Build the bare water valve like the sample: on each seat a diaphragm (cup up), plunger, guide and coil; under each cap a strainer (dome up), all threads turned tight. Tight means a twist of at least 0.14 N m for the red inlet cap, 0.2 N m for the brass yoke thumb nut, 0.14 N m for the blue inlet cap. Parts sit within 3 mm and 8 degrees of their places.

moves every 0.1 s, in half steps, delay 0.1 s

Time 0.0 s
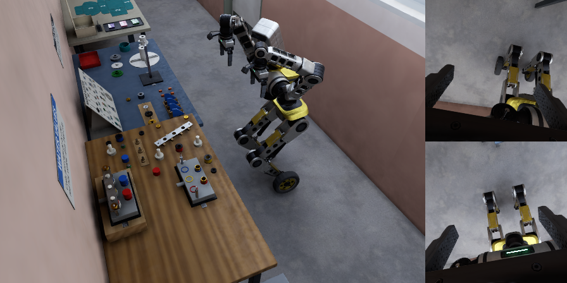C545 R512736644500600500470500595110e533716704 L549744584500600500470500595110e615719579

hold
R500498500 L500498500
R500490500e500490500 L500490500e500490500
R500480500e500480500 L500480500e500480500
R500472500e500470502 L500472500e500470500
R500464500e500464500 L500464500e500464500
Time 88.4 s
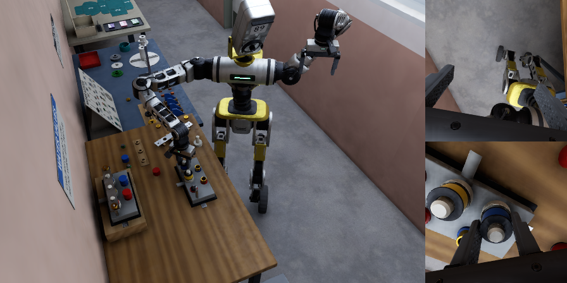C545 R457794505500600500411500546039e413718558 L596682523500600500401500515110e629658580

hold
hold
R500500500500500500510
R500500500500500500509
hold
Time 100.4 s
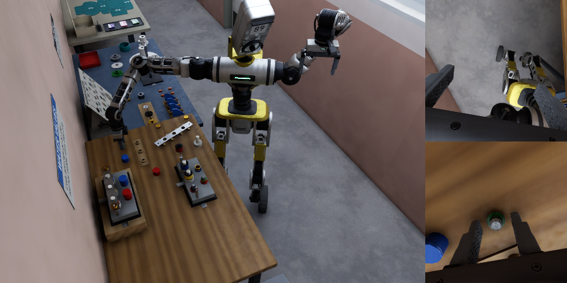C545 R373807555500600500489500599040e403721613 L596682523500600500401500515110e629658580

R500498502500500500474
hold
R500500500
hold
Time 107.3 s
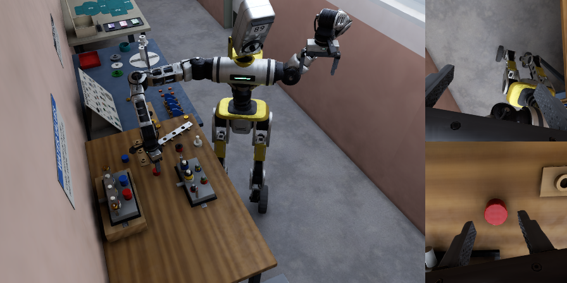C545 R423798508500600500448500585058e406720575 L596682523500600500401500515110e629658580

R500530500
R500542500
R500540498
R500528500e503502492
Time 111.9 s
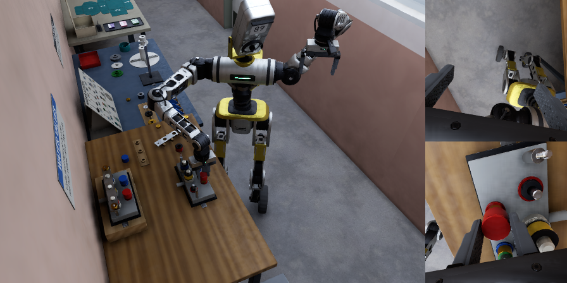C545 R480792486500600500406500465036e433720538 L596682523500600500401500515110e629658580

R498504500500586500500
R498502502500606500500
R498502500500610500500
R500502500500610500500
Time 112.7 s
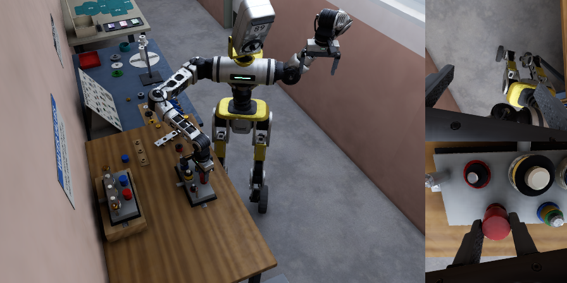C545 R480793486500600500465500594035e433719537 L596682523500600500401500515110e629658580

R498502500500610500500
R498502500500610500500
R498502500500608500500
R498502500500608500500
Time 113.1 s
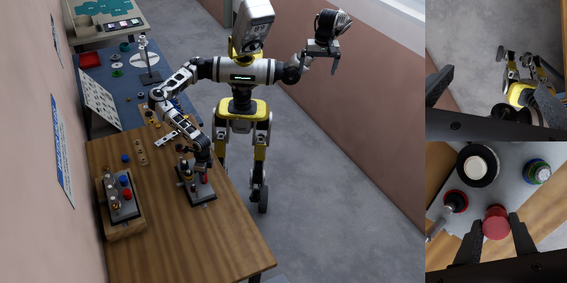C545 R480793486500600500546500589035e433719537 L596682523500600500401500515110e629658580

R498502500500610498500
R498502500500610498500e498496500
R496502499500610500500
R496502499500610500500
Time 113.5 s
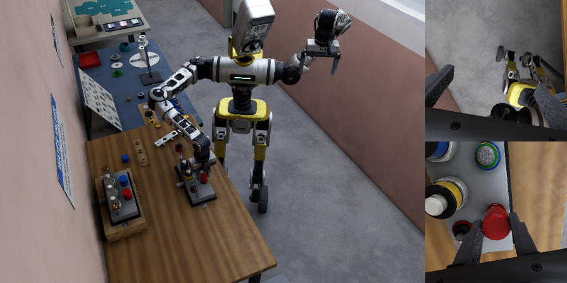C545 R480793486500600500597500525035e433719537 L596682523500600500401500515110e629658580

R496500501500608500500
R496500501500608498500
R498500502500610498500e502492500
R498500502500610498500
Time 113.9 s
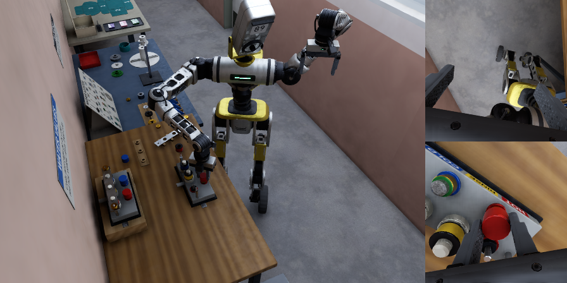C545 R480793486500600500578500437035e433718537 L596682523500600500401500515110e629658580

R498500502500610500500
R498500502500610500500
R498500502500610498500
R498500502500608498500
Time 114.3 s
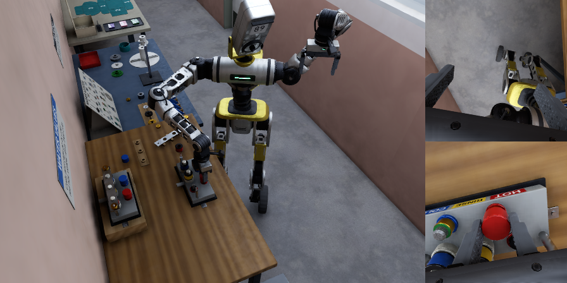C545 R480793486500600500515500401035e433718537 L596682523500600500401500515110e629658580

R498500502500602500500
R498500502500564500500
hold
hold
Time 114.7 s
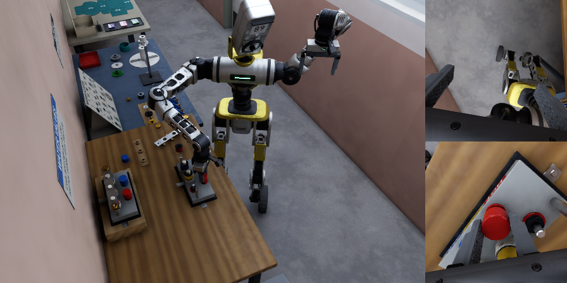C545 R480793486500600500467500406035e433718537 L596682523500600500401500515110e629658580

R498500502500500500500
hold
R500500500
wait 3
R500500500500500500510
R500500500500500500509
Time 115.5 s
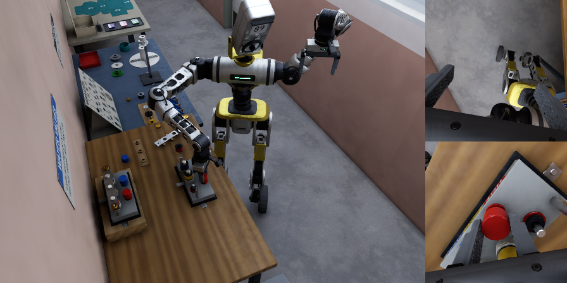C545 R480793486500600500467500406045e433718537 L596682523500600500401500515110e629658580

hold
R500500500
R500500500500496500500
R500500502500462500500
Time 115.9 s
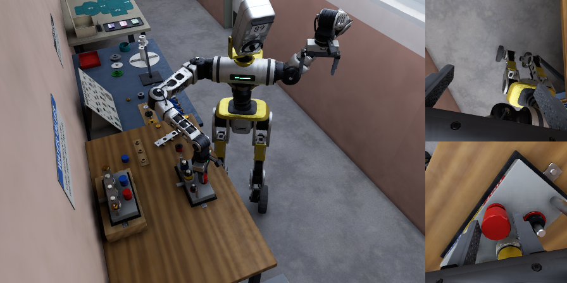C545 R480793486500600500468500405044e433718537 L596682523500600500401500515110e629658580

R498500502500420500500
R498500500500400500500
R500500500500394500500
R500500500500392500500
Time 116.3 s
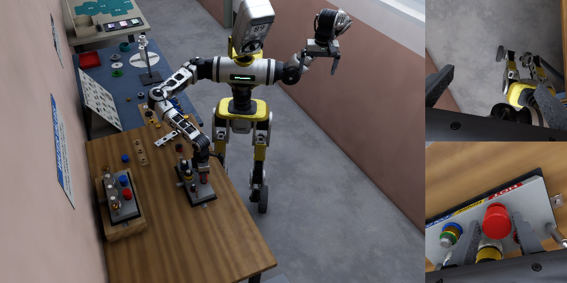C545 R480793486500600500536500407044e433719538 L596682523500600500401500515110e629658580

R500498500500394500500
R500498500500394500500
R500500500500394500500e500496498
R500502500500394500500
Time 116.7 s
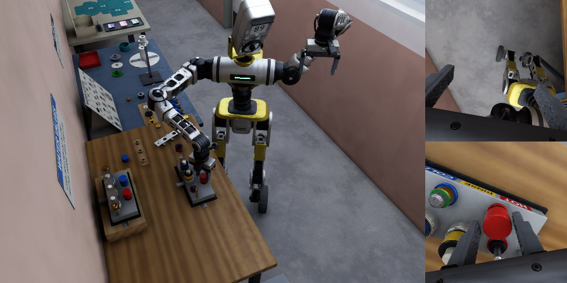C545 R480793486500600500593500463044e433719538 L596682523500600500401500515110e629658580

R502500498498392500500
R502500498498392500500
R500500500500394500500
R500500500500394500500
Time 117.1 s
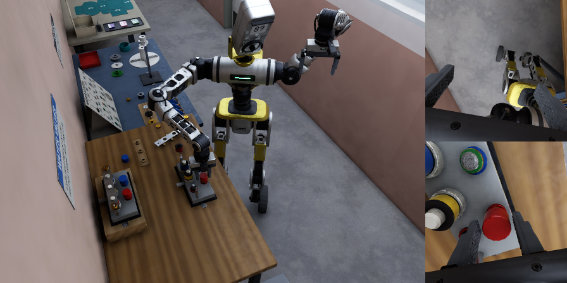C545 R480793486500600500586500551044e433720538 L596682523500600500401500515110e629658580

R500500500500394500500
R500500502500394500500e498494502
R500500500500394500500
R500500500500392500500
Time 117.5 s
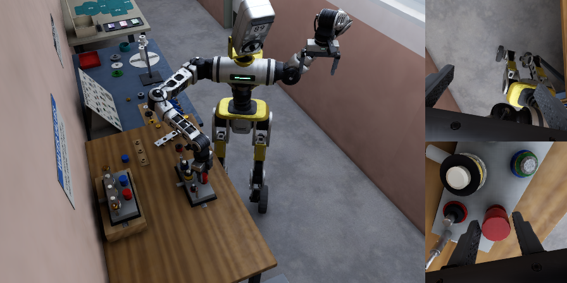C545 R480793486500600500531500595044e433720537 L596682523500600500401500515110e629658580

R500500500500392500500
R498500500500394500500
R500500500500394500500
R500500500500394500500
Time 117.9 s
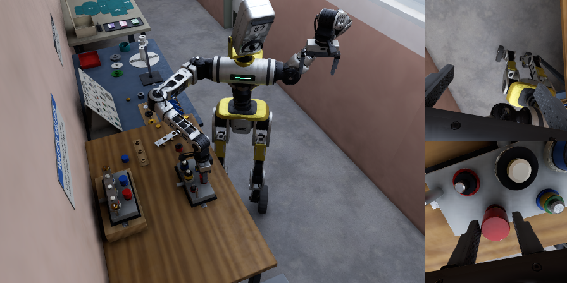C545 R480793486500600500452500588044e433720538 L596682523500600500401500515110e629658580

R500500500500394500500e500494500
R500500500498394500500
R500498500498392500500
R500500500500392500500
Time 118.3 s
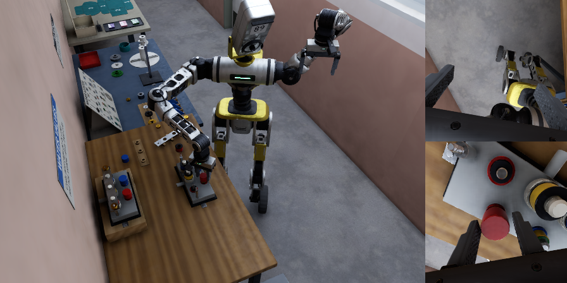C545 R480793486500600500403500525044e433720538 L596682523500600500401500515110e629658580

R500500500500396500500
R500500500500430500500
R500500500500474502500
hold
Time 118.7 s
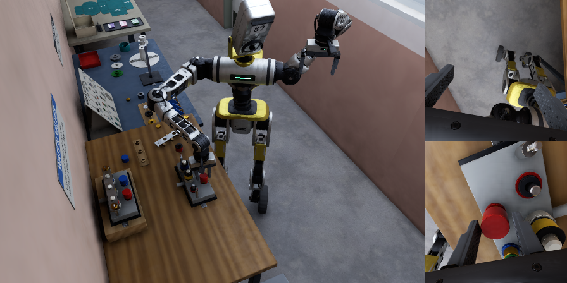C545 R480793486500600500404500473044e433721538 L596682523500600500401500515110e629658580

R500500500500500500484
hold
hold
hold
R498500500500504500500
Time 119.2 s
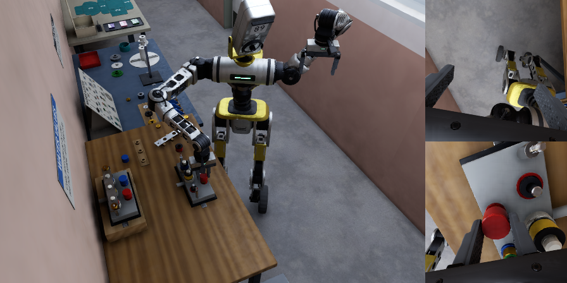C545 R480793486500600500404500473035e433720538 L596682523500600500401500515110e629658580

R498500500500536500500
R498500500500576500500
R498500500500596500500e503492496
R498500500500602500500
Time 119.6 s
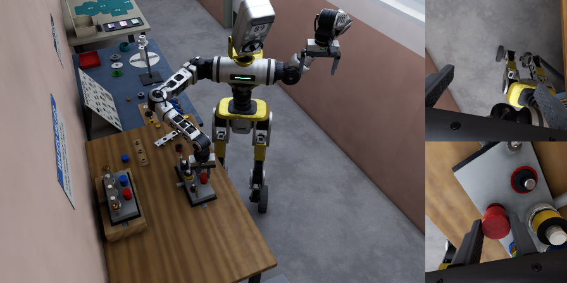C545 R480793486500600500402500520035e433720537 L596682523500600500401500515110e629658580

R498500500500602500500
R498500500500602500500
R496500499500602500500
R496500499500602500500
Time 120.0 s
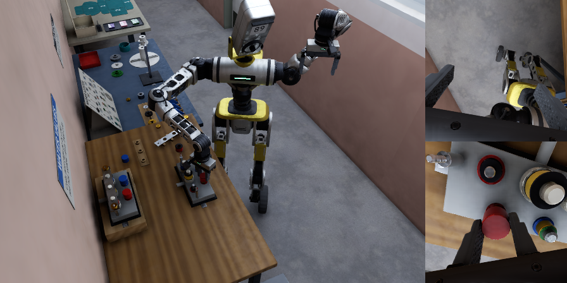C545 R481793486500600500436500577035e433720537 L596682523500600500401500515110e629658580

R496500499500602500500
R496500499500604500500
R496500501500604500500
R496500501500602500500e498494502
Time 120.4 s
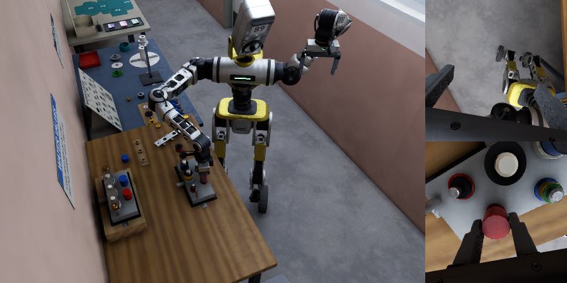C545 R481793486500600500508500600035e433720537 L596682523500600500401500515110e629658580

R496500501500602500500
R496500501500602500500
R496500501500602500500
R495500503500604500500
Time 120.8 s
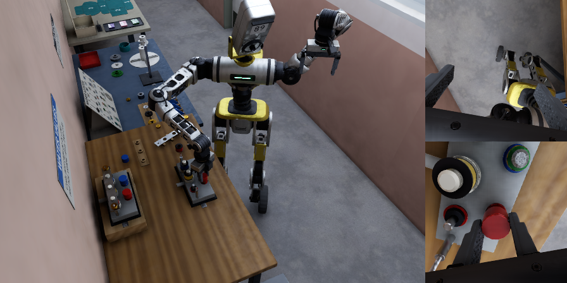C545 R481793486500600500575500566035e433720537 L596682523500600500401500515110e629658580

R495500503500604500500
R497500504500602500500e500494498
R497500504500602500500
R497500504500602500500
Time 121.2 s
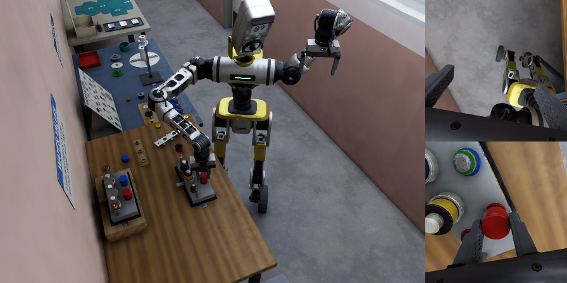C545 R480793486500600500600500495035e433719537 L596682523500600500401500515110e629658580

R497500504502602500500
R499500504502602500500
R499500504500602500500
R499500504500602500500e500496498
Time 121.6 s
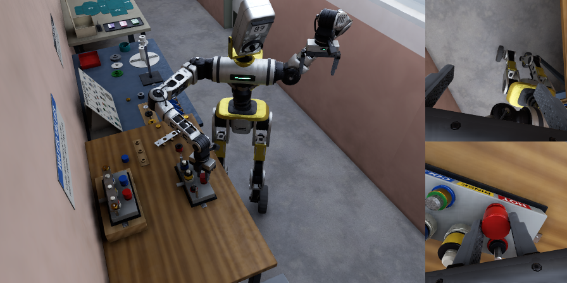C545 R480793486500600500568500427035e433720537 L596682523500600500401500515110e629658580

R500500502500602498500
R500500502500600498500
R500500502500568500500
R500498502500526500500
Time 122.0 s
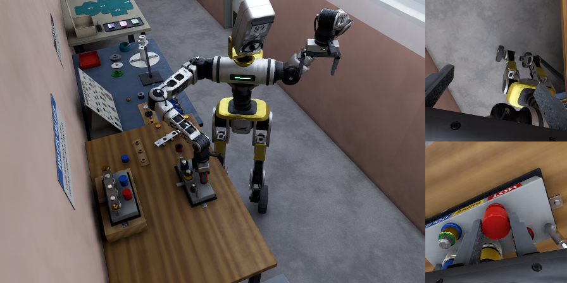C545 R480793486500600500501500400035e433719537 L596682523500600500401500515110e629658580

hold
hold
R500498502500500500510
R500498502500500500509
